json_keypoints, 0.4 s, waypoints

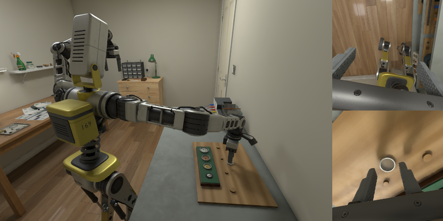R 295 -635 47, 0 0 -100, -100 5 0, 41. L 368 166 453, 0 0 -100, 0 -100 0, 110. Base. Camera -421 -664 591, 81 45 -39, 47 -88 -4
{"right": {"points": [294.3, -635.7, 167.2, 325.2, -636.8, 47.3, 264.1, -633.8, 47.1]}, "left": {"points": [367.9, 166.0, 573.3, 368.0, 100.9, 453.3, 367.8, 230.9, 453.2]}, "base": [0.0, 0.0, 0.000]}

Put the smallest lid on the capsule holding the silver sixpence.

{"right": {"points": [294.8, -635.0, 143.8, 325.7, -636.1, 23.9, 264.7, -633.1, 23.7]}, "left": {"points": [367.9, 166.0, 573.2, 368.0, 100.9, 453.2, 367.8, 230.9, 453.1]}, "base": [0.0, 0.1, 0.000]}
